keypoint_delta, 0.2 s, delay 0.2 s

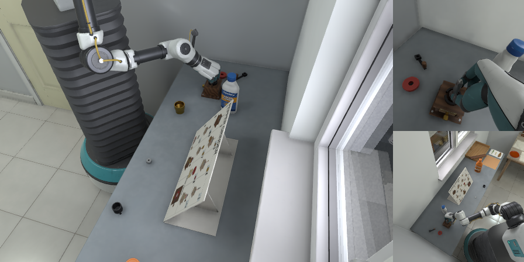R 59 783 1001, 14 92 36, 94 -1 -35, 0, tips 15 36 124, 16 54 125, 6 44 65, -10 41 58, -21 41 52. Base. Camera 873, -1 75 66, 100 2 0

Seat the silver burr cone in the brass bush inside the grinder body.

R499524498496500499496500499t506540477i509461474m500500498r499501498l500500499 B500500500
